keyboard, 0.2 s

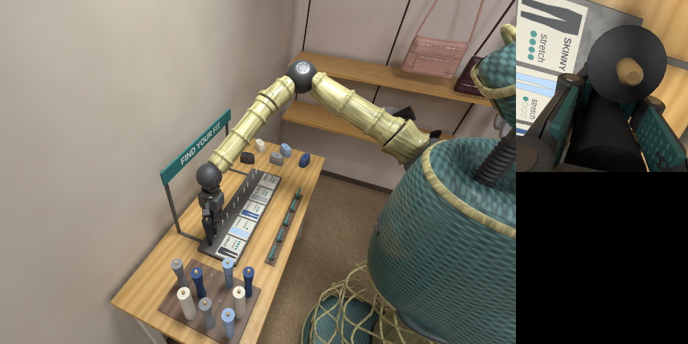R -146 833 642, -2 100 -1, -92 -1 39, 23. Camera 963, 2 67 74, 100 -4 0

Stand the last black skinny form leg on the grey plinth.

> f4 s1 x12
